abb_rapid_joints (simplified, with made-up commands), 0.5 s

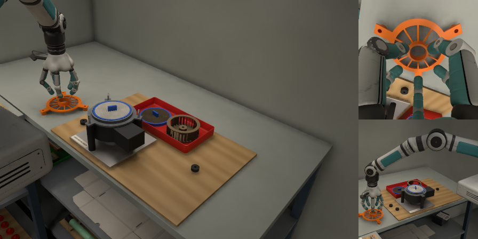R joints -41 72 54 0 53 71, 585 462 73, 0 0 -100, 87 -49 0, 58, tips 0 -37 147, 35 -11 147, 22 30 147, -22 30 147, -36 -11 146. Torso joints 849. Base. Camera -59 -485 652, 71 46 -53, 58 -81 7
MoveAbsJ [-41.4,72.3,54.2,-0.2,53.4,71.1], v10, fine, tool0;
g_MoveTo 58.3;
Set_thumb [0.0,-37.1,146.7];
Set_index [35.2,-11.2,146.9];
Set_middle [22.0,29.7,146.6];
Set_ring [-21.9,30.2,146.8];
Set_little [-35.5,-11.5,146.4];
Set_torso [848.7];
Set_base [0.0,0.0,0.0];

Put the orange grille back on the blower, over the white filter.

MoveAbsJ [-41.4,77.6,50.2,-0.2,52.0,71.2], v100, fine, tool0;
g_MoveTo 58.4;
Set_thumb [0.0,-37.6,146.9];
Set_index [35.3,-11.1,146.8];
Set_middle [22.5,30.6,146.8];
Set_ring [-22.2,30.8,146.7];
Set_little [-35.7,-11.4,146.3];
